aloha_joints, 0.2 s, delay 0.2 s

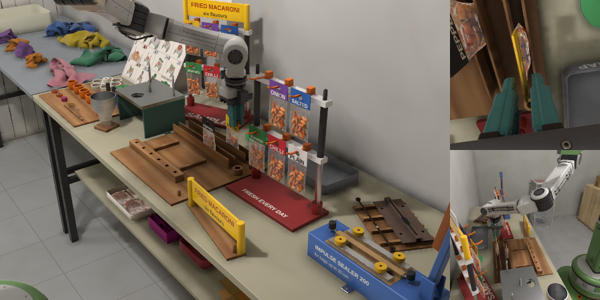R joints -58 64 103 80 -65 -74 53, 794 84 133, 0 0 -100, 99 15 0, 18. Torso joints 593. Base. Camera 41 -1386 882, 39 80 -46, 90 -44 -2
[-1.016, 1.110, 1.793, 1.400, -1.140, -1.297, 0.919, 0.19, 0.593, 0.000, 0.000, 0.000]

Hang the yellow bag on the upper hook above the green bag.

[-1.014, 1.102, 1.795, 1.389, -1.133, -1.289, 0.924, 0.16, 0.593, 0.000, 0.000, 0.000]
